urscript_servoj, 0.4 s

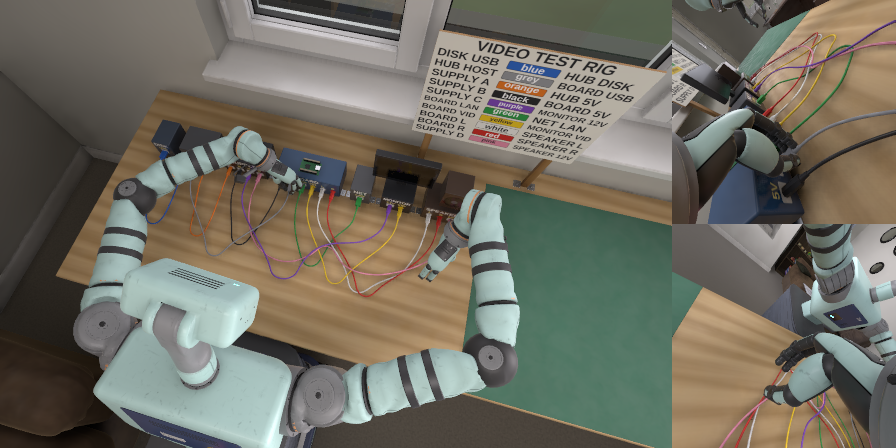R joints 113 93 -91 85 -104 147 -6, 470 -401 903, 0 0 -100, -84 53 0, 30, tips 13 18 104, 20 60 105, 6 61 105. L joints 102 44 -75 69 -78 70 109, 634 28 796, -1 -4 -100, -1 100 -4, 9, tips 13 -27 104, 21 -45 105, 6 -51 105. Torso joints 92. Base. Camera 174 -251 1792, 36 11 -93, 26 -96 -1
servoj([1.9730, 1.6163, -1.5801, 1.4817, -1.8211, 2.5640, -0.1046]) # right
rq_move(160) # right
set_thumb([0.013, 0.018, 0.104]) # right
set_index([0.020, 0.060, 0.105]) # right
set_middle([0.006, 0.061, 0.105]) # right
servoj([1.7770, 0.7699, -1.3123, 1.2026, -1.3603, 1.2186, 1.8941]) # left
rq_move(228) # left
set_thumb([0.013, -0.027, 0.104]) # left
set_index([0.021, -0.045, 0.105]) # left
set_middle([0.006, -0.051, 0.105]) # left
set_torso([0.092])
set_base([0.000, 0.000, 0.0000])

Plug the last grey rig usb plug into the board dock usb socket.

servoj([1.9730, 1.6126, -1.5815, 1.4770, -1.8223, 2.5652, -0.1070]) # right
servoj([1.7791, 0.7591, -1.3137, 1.1761, -1.3590, 1.2269, 1.8759]) # left
rq_move(255) # left
set_thumb([0.015, -0.047, 0.096]) # left
set_index([0.018, -0.036, 0.101]) # left
set_middle([0.005, -0.041, 0.101]) # left
set_base([0.000, 0.000, -0.0002])
